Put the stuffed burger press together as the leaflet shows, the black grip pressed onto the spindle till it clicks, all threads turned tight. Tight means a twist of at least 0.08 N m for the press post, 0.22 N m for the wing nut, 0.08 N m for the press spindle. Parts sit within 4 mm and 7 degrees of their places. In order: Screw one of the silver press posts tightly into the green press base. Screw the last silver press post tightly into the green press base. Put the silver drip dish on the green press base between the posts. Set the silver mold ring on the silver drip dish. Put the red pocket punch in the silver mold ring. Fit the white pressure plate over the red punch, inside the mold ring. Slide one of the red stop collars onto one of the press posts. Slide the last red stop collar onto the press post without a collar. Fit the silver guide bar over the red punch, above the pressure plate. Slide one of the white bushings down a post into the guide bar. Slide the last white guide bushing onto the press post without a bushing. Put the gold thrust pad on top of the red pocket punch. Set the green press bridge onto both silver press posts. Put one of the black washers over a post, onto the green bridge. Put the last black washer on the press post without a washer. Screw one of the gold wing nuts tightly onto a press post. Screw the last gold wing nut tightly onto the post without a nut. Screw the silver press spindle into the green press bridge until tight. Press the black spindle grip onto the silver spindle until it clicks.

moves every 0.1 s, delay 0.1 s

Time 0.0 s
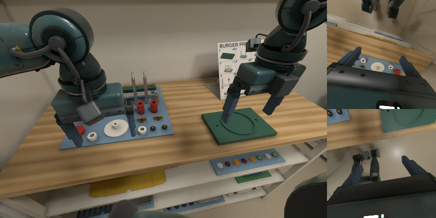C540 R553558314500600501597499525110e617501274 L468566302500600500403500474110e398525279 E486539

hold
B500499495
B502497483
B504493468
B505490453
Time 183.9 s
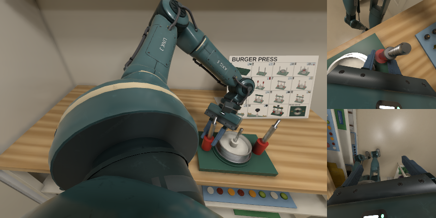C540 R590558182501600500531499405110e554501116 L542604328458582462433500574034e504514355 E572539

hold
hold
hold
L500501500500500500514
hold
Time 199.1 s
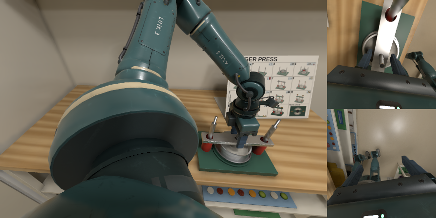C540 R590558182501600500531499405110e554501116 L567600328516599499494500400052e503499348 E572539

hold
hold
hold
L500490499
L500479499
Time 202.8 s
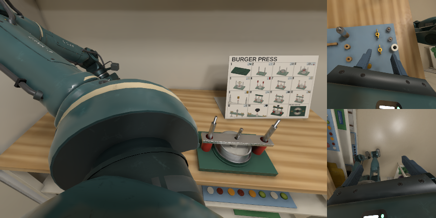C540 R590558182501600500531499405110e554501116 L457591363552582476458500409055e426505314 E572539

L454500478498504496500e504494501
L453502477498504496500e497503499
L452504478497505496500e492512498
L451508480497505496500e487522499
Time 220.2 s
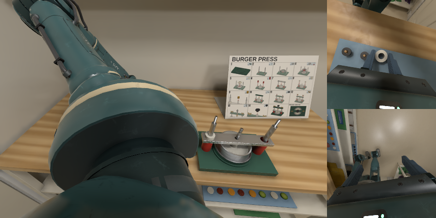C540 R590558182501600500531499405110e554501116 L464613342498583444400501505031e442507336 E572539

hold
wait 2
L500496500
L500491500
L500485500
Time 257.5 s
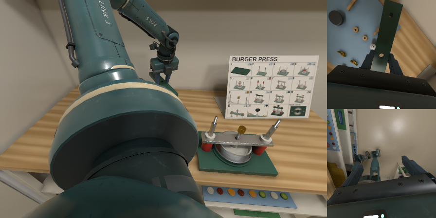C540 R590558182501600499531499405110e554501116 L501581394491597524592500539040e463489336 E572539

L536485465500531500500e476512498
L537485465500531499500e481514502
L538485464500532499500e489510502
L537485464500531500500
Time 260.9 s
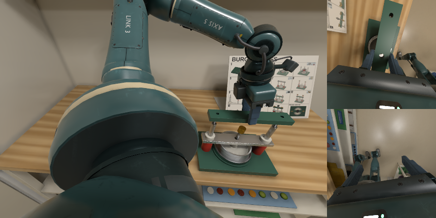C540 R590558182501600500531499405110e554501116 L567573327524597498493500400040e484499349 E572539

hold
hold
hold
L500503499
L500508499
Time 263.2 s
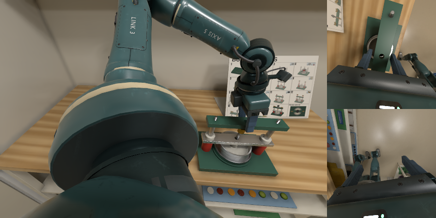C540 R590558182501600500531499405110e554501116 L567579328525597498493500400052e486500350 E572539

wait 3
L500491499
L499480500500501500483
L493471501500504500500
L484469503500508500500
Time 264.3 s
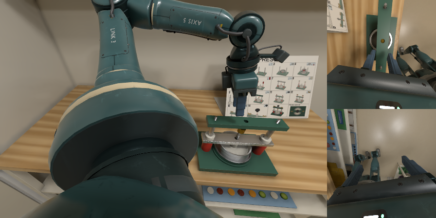C540 R590558182501600500531500405110e554501116 L555567330524597494475500403035e469510353 E572539

L472509504500515502500e473501490
L470509505501515502500e471483481
L462511506501518501500e464483474
L455514508501521501500e461488471
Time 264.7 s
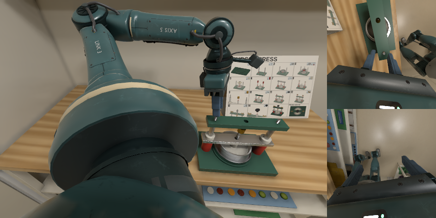C540 R590558182501600500531500405110e554501116 L541570332521597488452500412035e456515350 E572539

L452515509501523501500
L452515509501524501500
L452516509500524501500
L451516509500524501500
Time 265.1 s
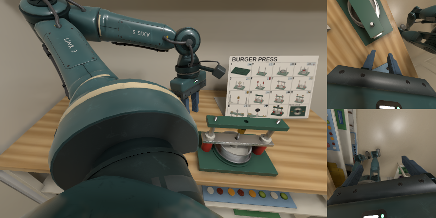C540 R590558182501600500531499405110e554501116 L521577335516597483426501433035e439511336 E572539

L452515509501524501500
L453516509502524501500
L453518510502523501500
L454521510501522501500
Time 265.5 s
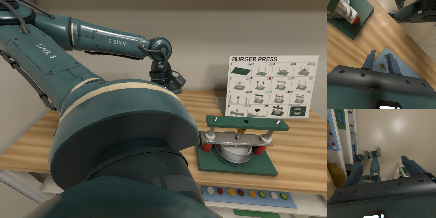C540 R590558182501600500531499405110e554501116 L500584339509597480407501464035e428512323 E572539

L456525509501521501500
L461530508501519501500
L469536507501516501500e498502498
L479537505501511501500
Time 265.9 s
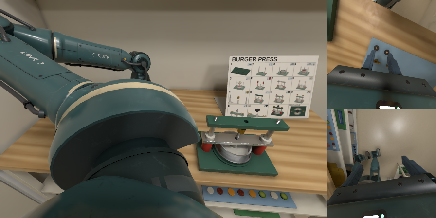C540 R590558182501600500531499405110e554501116 L481595343503598479400502494035e422515314 E572539

L489529503501506501500
L496517501
L499507500
hold
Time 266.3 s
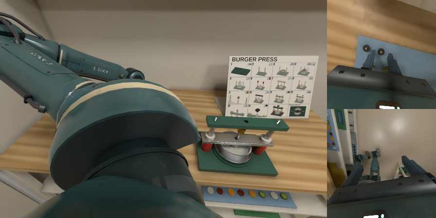C540 R590558182501600500531499405110e554501116 L475608344500598480400501505035e423516317 E572539

hold
hold
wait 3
L500506500
L500512500
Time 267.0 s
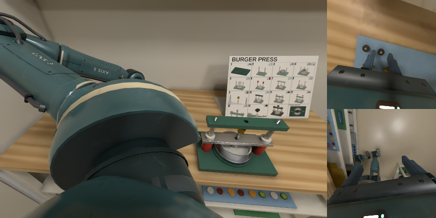C540 R590558182501600500531499405110e554501116 L475608344500598480400501504035e423516317 E572539

L501515500
L500516500
L500512500
L500508501
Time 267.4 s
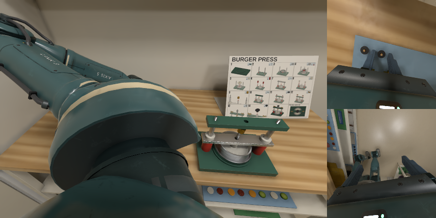C540 R590558182501600500531499405110e554501116 L475615344500598480400501504035e424518321 E572539

hold
hold
L500500500500500500465
hold
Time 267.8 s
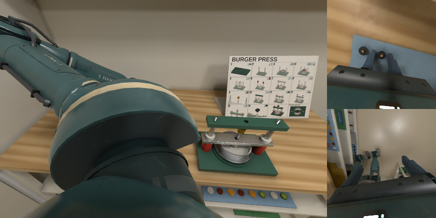C540 R590558182501600500531499405110e554501116 L475617344500598480400501504035e425519322 E572539

hold
hold
hold
hold
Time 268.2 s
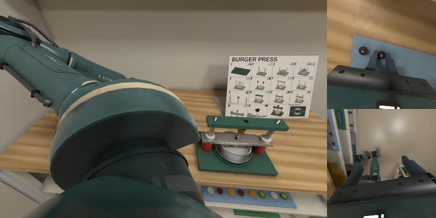C540 R590558182501600500531499405110e554501116 L475617344500598480400501504023e425519322 E572539

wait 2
L500495500
L500490500e497499494
L500486499e497497492
L500483500e497496491
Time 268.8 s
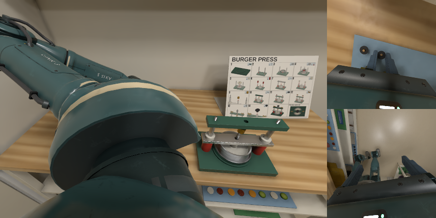C540 R590558182501600500531499405110e554501116 L475614344500598480400501504023e424518321 E572539

L500485500
L500489500
L500495500
hold
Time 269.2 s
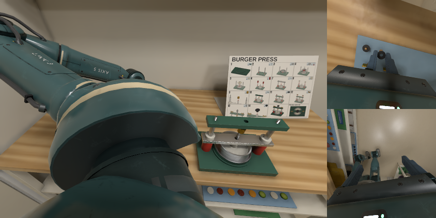C540 R590558182501600500531499405110e554501116 L475608344500598480400501504023e423516317 E572539

L500500500
hold
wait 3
L500490504501499501500
L499478511503497503500
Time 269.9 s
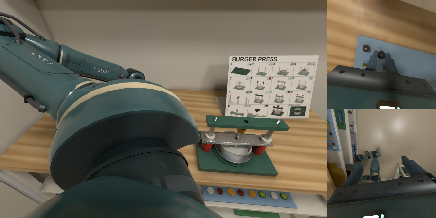C540 R590558182501600500531499405110e554501116 L475607344500598480400501504023e423516317 E572539

L500469521506495504500
L501464529508492505500
L504462533509491506500
L509462534510492506500e509491510
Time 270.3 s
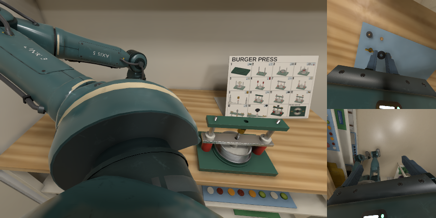C540 R590558182501600500531499405110e554501116 L475593354494599489400494494023e424512316 E572539

L514463531510493505500
L519463529510493504500
L525464527510493502500
L530466524510494501500
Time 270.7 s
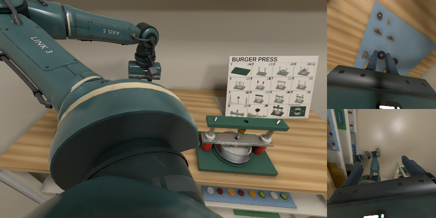C540 R590558182501600500531499405110e554501116 L482576368487599503402488482023e429507321 E572539

L534469520509495501500
L538472516508496500500
L542476512507497499500
L546479508506497498500
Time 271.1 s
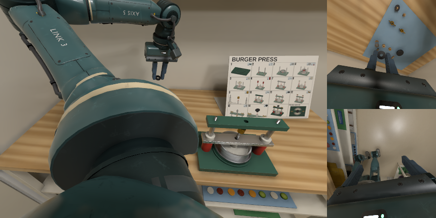C540 R590558182501600500531499405110e554501116 L497562376486598515404490474023e439504331 E572539

L548483504505497497500
L549486499504498497500
L549490495502499497500
L549493492501499496500e534498517
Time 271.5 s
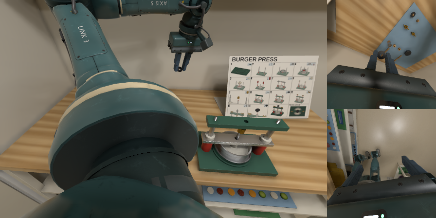C540 R590558182501600500531499405110e554501116 L519555377488597521405495470023e452504342 E572539

L550496487500499495500e535493512
L549499483499499495500
L547501480498499495500
L546503478497499495500
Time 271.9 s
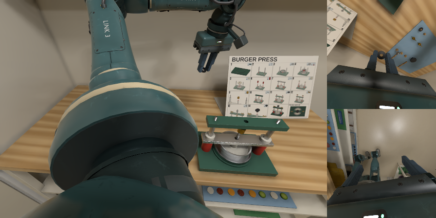C540 R590558182501600500531499405110e554501116 L541554371493598520405500468023e468502348 E572539

L545505475496499494500
L545507472494499494500
L543508469493498495500
L540509467493498495500
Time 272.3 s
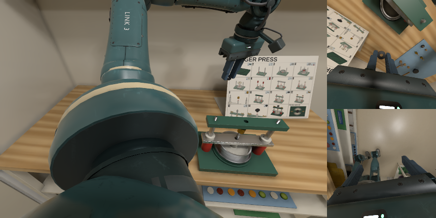C540 R590558182501600500531499405110e554501116 L560556359499599513406504465023e484496348 E572539

L537511465492498495500
L536511462490498496500
L535512461489497496500
L533513460489496496500
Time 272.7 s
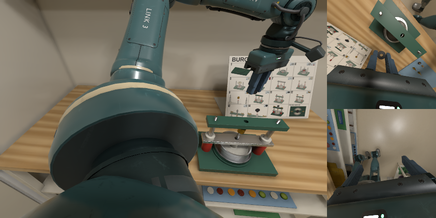C540 R590558182501600500531499405110e554501116 L577561343505600500408504461023e498494346 E572539

L530514459488496497500e526511501
L526515462488497498500e524515503
L517515475491498498500
L508513489
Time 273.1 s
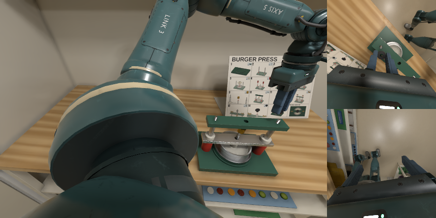C540 R590558182501600500531499405110e554501116 L589568327508598484410500456023e510498345 E572539

L502507496
L500502499500500500500
hold
hold
hold
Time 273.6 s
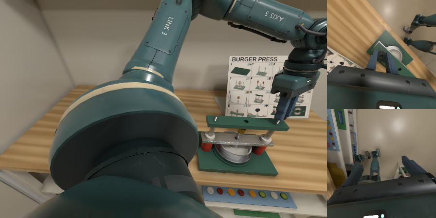C540 R590558182501600500531499405110e554501116 L590570325509598482411500455023e512499345 E572539

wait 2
L500502500
L501504500
L501505500
L500504501
L499504500
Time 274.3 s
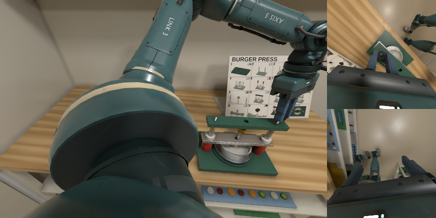C540 R590558182501600500531499405110e554501116 L590572325509598482411500455023e513499345 E572539

L500504500
L500506500
L500506500
L500505500
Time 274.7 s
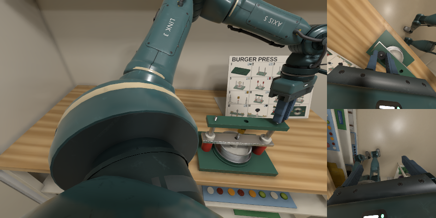C540 R590558182501600500531499405110e554501116 L590574325509598482411500455023e513500346 E572539

L500504500
hold
hold
hold
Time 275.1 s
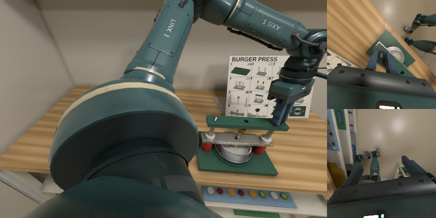C540 R590558182501600500531499405110e554501116 L590575325509598482411500455023e514501346 E572539

L500500500500500500513
hold
hold
hold
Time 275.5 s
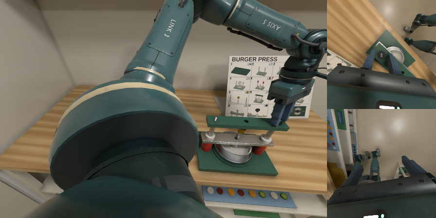C540 R590558182501600500531499405110e554501116 L590575325509598482411500455036e514501346 E572539

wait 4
L500489500
L498478503501500500508
L490475515504500500500
L481480528508500501500
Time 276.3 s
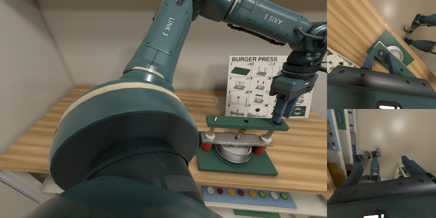C540 R590558182501600500531499405110e554501116 L590571326509598483411500455040e512499345 E572539

L474486536510500502500
L470491539511500503500
L467494539510500503500
L466495537509499503500
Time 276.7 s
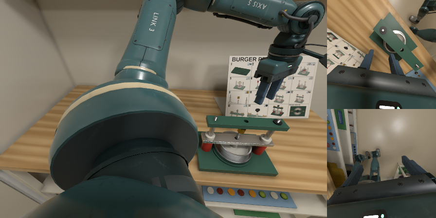C540 R590558182501600500531499405110e554501116 L579564340507600496411505455044e501497347 E572539

L464496535508499503500
L462497533507499503500
L460498531507499503500
L458499528506498503500
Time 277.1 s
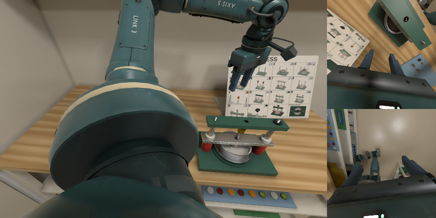C540 R590558182501600500531499405110e554501116 L563562356503600508411507455044e487499350 E572539

L457500525504498504500e464523507
L456502522503498504500e464528506
L456505519502498503500e464520500
L456506515502498503500e464509492
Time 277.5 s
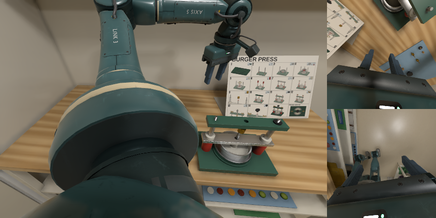C540 R590558182501600500531500405110e554501116 L544562367499599515412506453044e470510353 E572539

L454509511501498503500e464499485
L453512507499498503500e464491479
L454514503498499502500
L455517499497499501500
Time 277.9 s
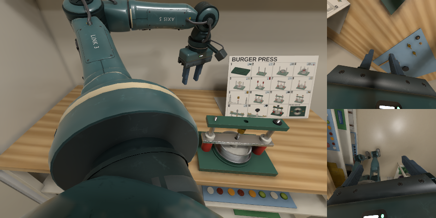C540 R590558182501600500531499405110e554501116 L524566372496599515413504450044e454511347 E572539

L456521494495499500500
L459523490495499500500
L463526485494500499500
L467529480493500498500
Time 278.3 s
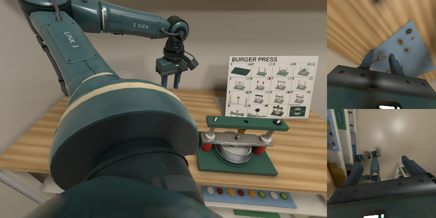C540 R590558182501600500531499405110e554501116 L505575370496600509414501449044e441507335 E572539

L472530476492501497500
L476531472492501497500
L481532470491502496500
L486533468491503495500
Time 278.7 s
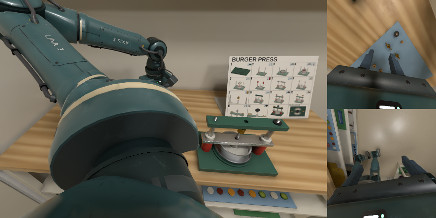C540 R590558182501600500531499405110e554501116 L493589360500600497413499450044e432508326 E572539

L491533467492503495500
L494532469492502495500
L497525480495502496500
L500517491498501498500
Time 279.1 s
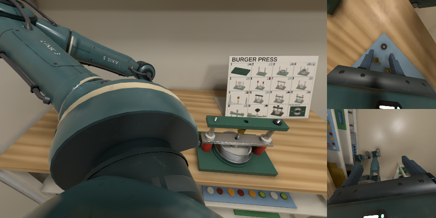C540 R590558182501600500531499405110e554501116 L488604346508598484412500453044e428511322 E572539

L500509497
hold
hold
hold
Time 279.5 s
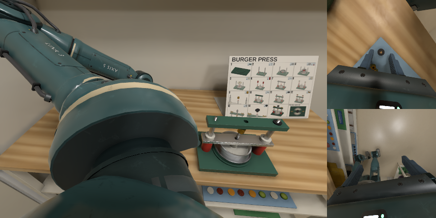C540 R590558182501600500531499405110e554501116 L488609343510598482411501454044e429512324 E572539

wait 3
L501506500
L501512500499500500500
L500515500
L499515501
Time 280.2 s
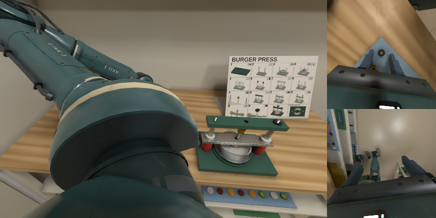C540 R590558182501600500531499405110e554501116 L488611343510598482411500454044e429513326 E572539

L500512500
L500508500
L500504500
hold
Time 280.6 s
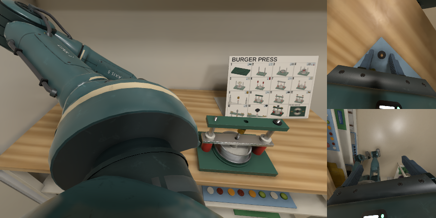C540 R590558182501600500531499405110e554501116 L488616343510598482411500454044e431514329 E572539

hold
L500500500500500500460
L500500500500500500460
L500500500500500500460
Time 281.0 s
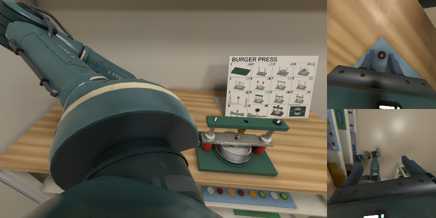C540 R590558182501600500531499405110e554501116 L488617343510598482411500454037e431514329 E572539

hold
hold
hold
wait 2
L500495500
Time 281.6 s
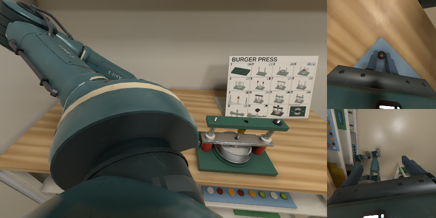C540 R590558182501600500531499405110e554501116 L488617343510598482411500454022e431514329 E572539

L500490500
L500486500
L500483500
L500485500
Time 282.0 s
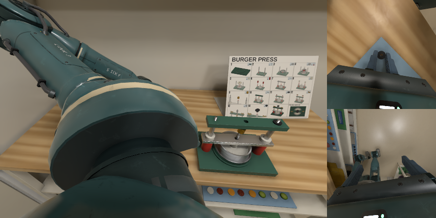C540 R590558182501600500531499405110e554501116 L488613343510598482411500454022e430513327 E572539

L500489500
hold
L500498500
hold
